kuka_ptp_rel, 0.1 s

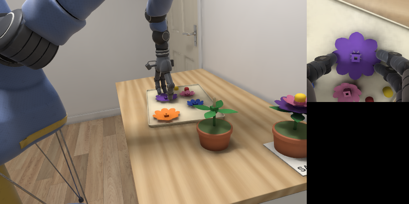R joints -42 134 28 130 -53 10 105, 572 -346 35, -1 0 -100, 57 82 0, 77, tips 0 -53 176, 15 46 178, -15 46 178. Torso joints 559. Camera -221 -896 400, 72 57 -39, 58 -80 -11

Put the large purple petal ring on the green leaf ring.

PTP_REL {A1 0.72, A2 -0.02, A3 0.05, A4 0.18, A5 -0.28, A6 0.59, A7 0.10}
GRIP(61.8)
